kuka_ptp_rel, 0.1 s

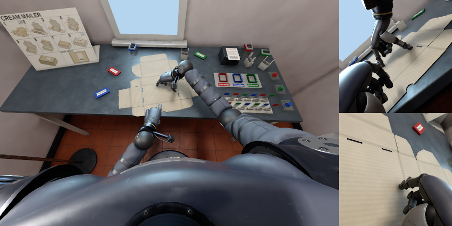R joints 33 12 -35 77 45 -67 -32, 574 -39 771, 2 -1 -100, 51 86 0, 75, tips 9 -12 122, 17 110 122, 6 44 75, -10 40 67, -21 39 60. L joints -16 13 -41 123 -31 -51 35, 378 19 785, 36 -10 -93, -89 25 -37, 28, tips 16 -17 107, 16 -76 107, 6 -43 74, -10 -40 66, -21 -39 60. Torso joints 696. Base. Camera 109 -7 1385, 43 -5 -90, -12 -99 0

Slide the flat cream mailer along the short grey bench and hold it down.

R: PTP_REL {A1 -1.08, A2 0.64, A3 -0.06, A4 1.92, A5 -0.33, A6 -0.27, A7 0.79}
R: GRIP(58.9)
R: SET_index({index_x -0.4, index_y -1.6, index_z 0.1})
L: GRIP(27.9)
